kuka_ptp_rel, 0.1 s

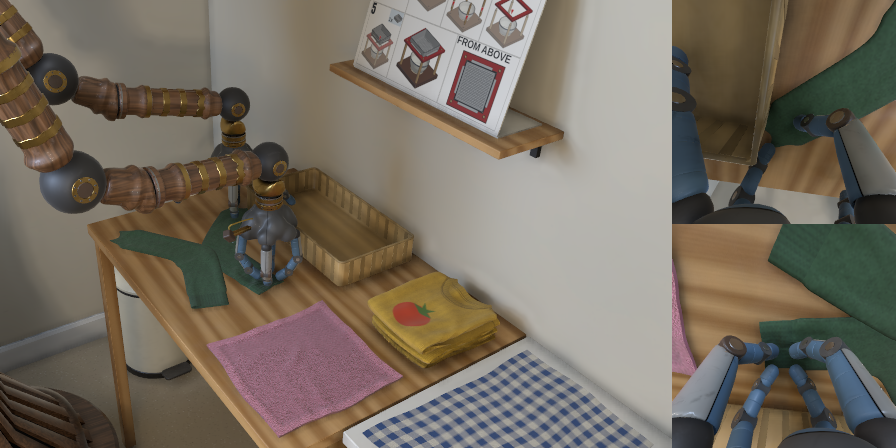R joints 16 16 -28 71 7 -86 -50, 645 -204 17, 0 0 -100, 50 86 0, 28, tips 0 -24 176, 23 0 177, 0 24 177, -25 0 177. L joints -30 27 32 57 -14 -81 67, 696 108 19, 0 0 -100, -45 -89 0, 46, tips 0 32 179, 146 0 158, 0 -33 179, -146 0 157. Torso joints 594. Base. Camera 44 -1465 998, 45 73 -52, 87 -50 5

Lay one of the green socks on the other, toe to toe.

R: PTP_REL {A1 0.17, A2 -0.30, A3 0.02, A4 0.56, A5 -0.15, A6 -0.27, A7 -0.11}
R: GRIP(0.0)
R: SET_thumb({thumb_x 0.0, thumb_y 10.3, thumb_z -7.0})
R: SET_index({index_x -14.0, index_y 0.0, index_z -10.5})
R: SET_middle({middle_x 0.0, middle_y -13.9, middle_z -10.7})
R: SET_ring({ring_x 14.1, ring_y 0.0, ring_z -10.7})
L: PTP_REL {A1 -0.30, A2 -0.21, A3 -0.01, A4 0.51, A5 0.12, A6 -0.29, A7 0.17}
L: GRIP(36.6)
L: SET_thumb({thumb_x 0.0, thumb_y -1.4, thumb_z -0.4})
